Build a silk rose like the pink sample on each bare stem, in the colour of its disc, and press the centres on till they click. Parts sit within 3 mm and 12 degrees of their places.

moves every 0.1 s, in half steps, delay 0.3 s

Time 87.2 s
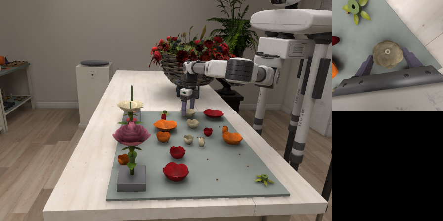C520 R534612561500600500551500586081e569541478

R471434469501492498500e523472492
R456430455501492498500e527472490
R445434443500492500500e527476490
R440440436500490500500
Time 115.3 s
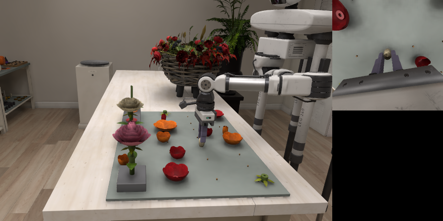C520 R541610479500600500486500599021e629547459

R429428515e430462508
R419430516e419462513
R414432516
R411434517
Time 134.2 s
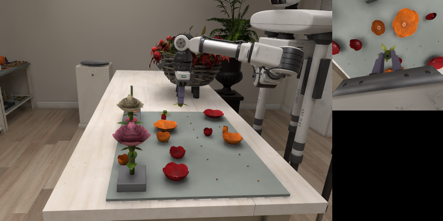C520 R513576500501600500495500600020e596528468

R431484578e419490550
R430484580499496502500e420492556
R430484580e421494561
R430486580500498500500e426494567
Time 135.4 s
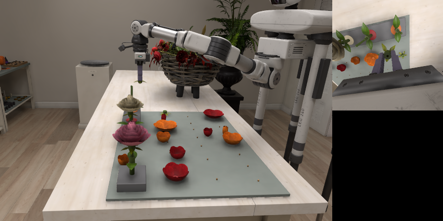C520 R468568551501600500488500599020e547526512

R492524507
R498516499
hold
R500500500
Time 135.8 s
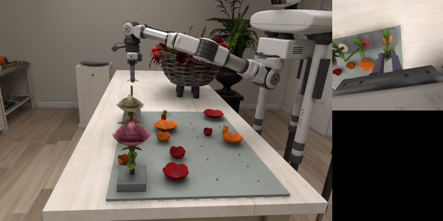C520 R463571557500600500486500599020e543530519

hold
R500502500
R500506500
R498510499
R498510499
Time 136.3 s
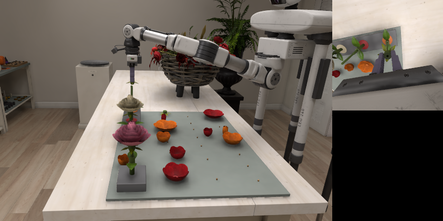C520 R463572557500600500487500599020e543530518

R500510500
R500508500
R500510500
R500524500
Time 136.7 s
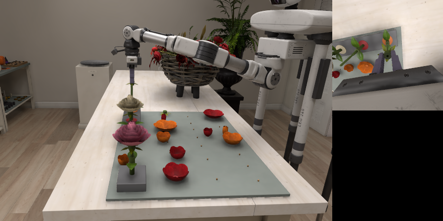C520 R462574557500600500487500599020e542531518

R500536500e499510492
R500542500e499512492
R500540500e499514492
R500542500
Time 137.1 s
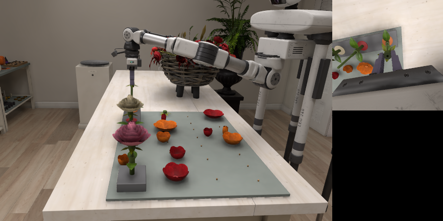C520 R462579557500600500487500599020e542533516

R500538500
R500526500
R500512500
hold
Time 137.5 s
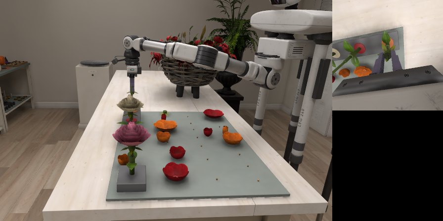C520 R462588557500600500486500599020e542537515

hold
hold
R500500500500500500509
hold
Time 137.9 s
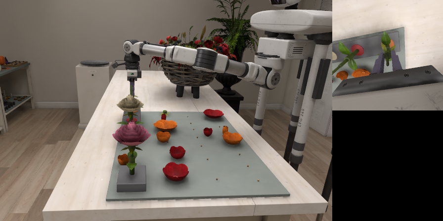C520 R462590557500600500487500599020e542537514

hold
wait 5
R500482500
R500462500
R501440498498498499500
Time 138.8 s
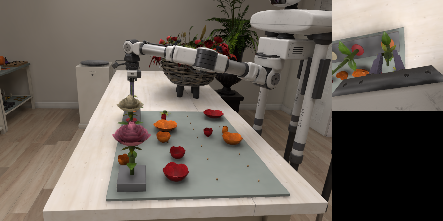C520 R462590557500600500487500599029e542537514

R505426496498496499540e505462516
R515428486497494500540e514456501
R530442472496492499540
R547468455494490498540
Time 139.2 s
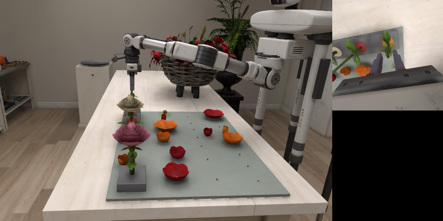C520 R463576556500600500485500599029e543532517

R560494442494490498540
R567520435494490498540e554484418
R570536435496488499540
R569548436495488496540
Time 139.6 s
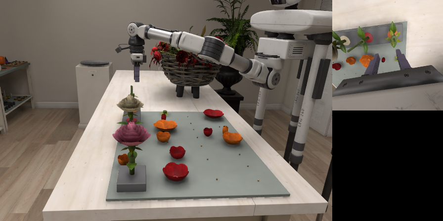C520 R472570548501600496478505598060e550526507

R566556439495488496530
R562560442495488496500e544532436
R560562445495488496500e544538440
R556566447494488498500
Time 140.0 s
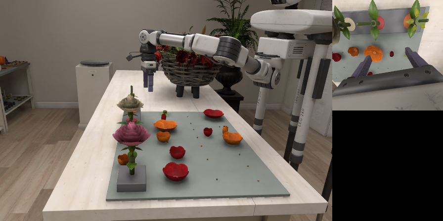C520 R489582533503600491469509595110e562526491

R552570449494488498500
R543568457495490496500
R534564468495490496500e522518476
R520550480e512514487
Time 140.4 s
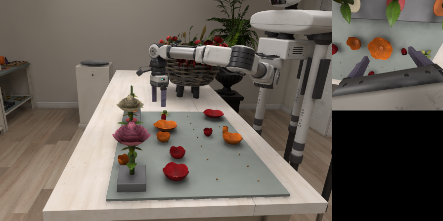C520 R499594523505599488462513591110e571533479

R508534489e505512494
R502518497
hold
R500500500
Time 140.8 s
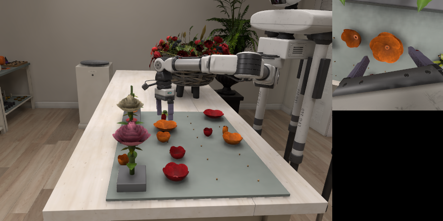C520 R504605518507599486458516589110e575537476

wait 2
R500508497
R500516497
R501520496
R501520496
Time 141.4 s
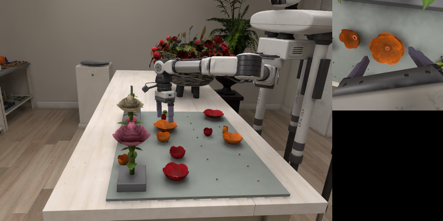C520 R504607517507599486458516589110e575537475

R502522494
R504522495
R502518497
R501514496
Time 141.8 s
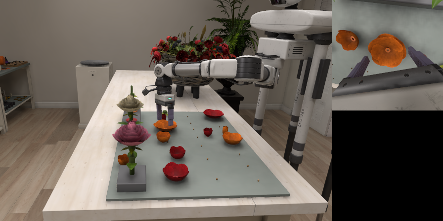C520 R504610517507599486458516589110e575540475

R501514498
R501514498
hold
hold
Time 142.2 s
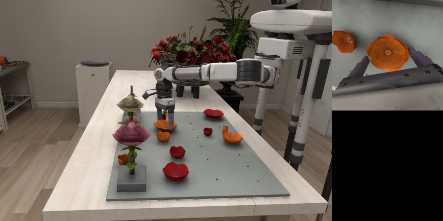C520 R505615516507599486458516589110e575542474

R500500500
hold
R500500500500500500491
hold
hold
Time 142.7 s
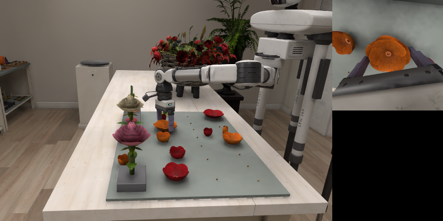C520 R505616516507599486458516589110e575542474

hold
hold
hold
hold
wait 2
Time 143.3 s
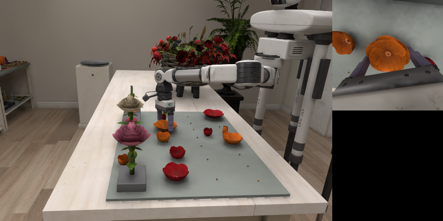C520 R505616516507599486458516589101e575542474

R500500500500500500497
R500500500500500500490
R500500500500500500490
R500500500500500500490
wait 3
R500500500500500500505
hold
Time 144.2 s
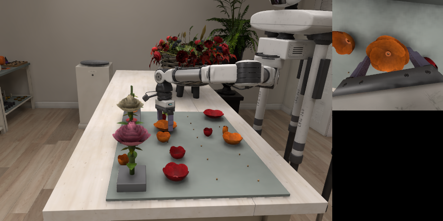C520 R505616516507599486458516589095e575542474

hold
hold
hold
hold
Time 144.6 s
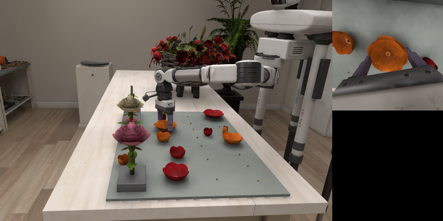C520 R505616516507599486458516589100e575542474

hold
hold
hold
hold
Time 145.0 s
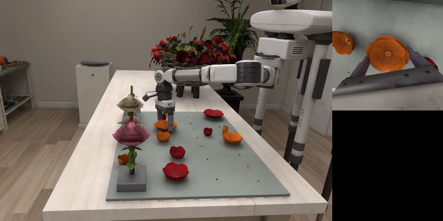C520 R505616516507599486458516589101e575542474

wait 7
R502484501500502500500
R501466506500504500500
R501448518500512500500
R501436533500522500500
R489426546500530500500e482462524
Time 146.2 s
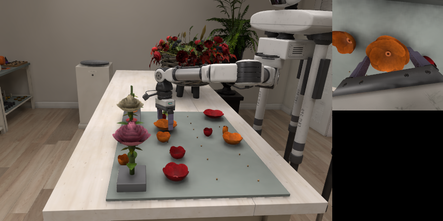C520 R505612516506599486459516590101e575541474

R474424556500534500500e470462535
R462426562500534500500e459468542
R455430561500534500500e453476547
R450434562500534500500e448480554
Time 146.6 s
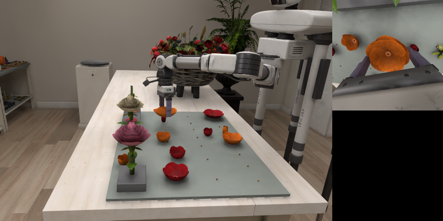C520 R501595527503599485481515597101e572534479

R444438563500534500500e450482558
R440442562500534500500e448484564
R436446560500534500500e449488567
R432450559499534502500e450490572
